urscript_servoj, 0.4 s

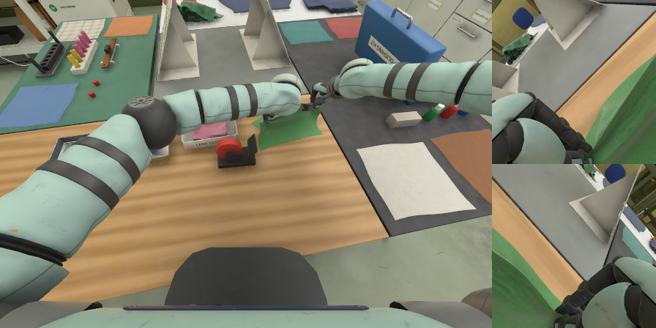R joints 91 59 -101 80 82 -35 54, 648 -242 894, 3 1 -100, 98 22 3, 0, tips 13 31 105, 18 41 105, 5 40 105. L joints 88 9 -75 63 71 -99 120, 586 -75 896, 2 1 -100, -97 -26 -2, 0, tips 12 -32 105, 17 -40 105, 5 -42 106. Torso joints 241. Base. Head 0 52. Camera 135 -2 1350, 51 0 -86, 0 -100 0
servoj([1.5806, 1.0219, -1.7566, 1.3876, 1.4257, -0.6169, 0.9357]) # right
rq_move(255) # right
set_thumb([0.013, 0.031, 0.105]) # right
set_index([0.018, 0.041, 0.105]) # right
set_middle([0.005, 0.040, 0.105]) # right
servoj([1.5296, 0.1606, -1.3112, 1.0927, 1.2448, -1.7250, 2.1016]) # left
rq_move(255) # left
set_thumb([0.012, -0.032, 0.105]) # left
set_index([0.017, -0.040, 0.105]) # left
set_middle([0.005, -0.042, 0.106]) # left
set_torso([0.241])
set_base([0.000, 0.000, 0.0000])
set_head([-0.0005, 0.9000])

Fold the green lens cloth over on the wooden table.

servoj([1.6440, 1.1789, -1.7398, 1.6118, 1.3453, -0.6952, 1.0760]) # right
set_thumb([0.015, 0.055, 0.094]) # right
set_index([0.016, 0.026, 0.098]) # right
set_middle([0.004, 0.033, 0.102]) # right
servoj([1.5883, 0.2105, -1.2629, 1.2291, 1.3190, -1.8585, 2.1531]) # left
set_thumb([0.015, -0.056, 0.094]) # left
set_index([0.016, -0.026, 0.098]) # left
set_middle([0.004, -0.033, 0.101]) # left
set_base([0.000, 0.000, 0.0003])
